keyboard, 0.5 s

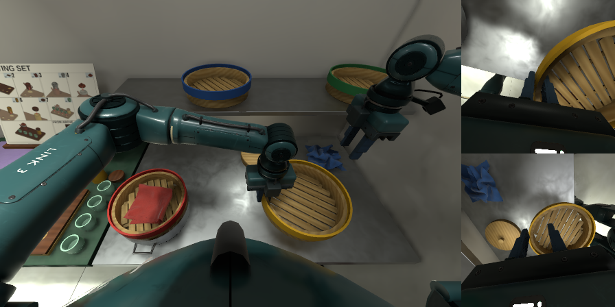R 307 302 313, 0 100 0, 0 0 -100, 38. L 94 433 248, 0 100 1, 100 0 7, 15. Base. Head 0 46. Camera 612, 0 72 70, 100 0 0

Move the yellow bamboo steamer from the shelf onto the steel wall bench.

R> d7 r8 w12 L> d61 f71 w4 e3 x15
